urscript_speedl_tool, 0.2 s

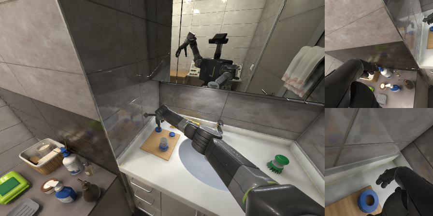R -28 559 652, 1 100 0, -15 0 99, 65, tips 15 7 124, 24 87 125, 6 87 125, -10 40 65, -21 39 59. L -321 137 99, 0 100 0, 32 0 -95, 96, tips 15 12 123, 21 -106 124, 4 -106 125, -13 -107 122, -28 -104 102. Base. Head -18 31. Camera 616, 0 52 85, 100 0 0

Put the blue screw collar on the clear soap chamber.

speedl(in_tool([-0.001, 0.002, 0.020, 0.00, 0.00, 0.00]), a=5) # right
rq_move(81) # right
set_thumb([0.000, 0.000, 0.000]) # right
set_index([0.000, 0.000, 0.000]) # right
set_middle([0.000, 0.000, 0.000]) # right
set_ring([0.000, 0.000, 0.000]) # right
set_little([0.000, 0.000, 0.000]) # right
speedl(in_tool([0.000, 0.000, 0.000, 0.00, 0.00, 0.00]), a=5) # left
rq_move(0) # left
set_thumb([0.000, 0.000, 0.000]) # left
set_index([0.000, 0.000, 0.000]) # left
set_middle([0.000, 0.000, 0.000]) # left
set_ring([0.000, 0.000, 0.000]) # left
set_little([0.000, 0.000, 0.000]) # left
set_base([0.000, 0.000, 0.00])
set_head([0.00, 0.00])
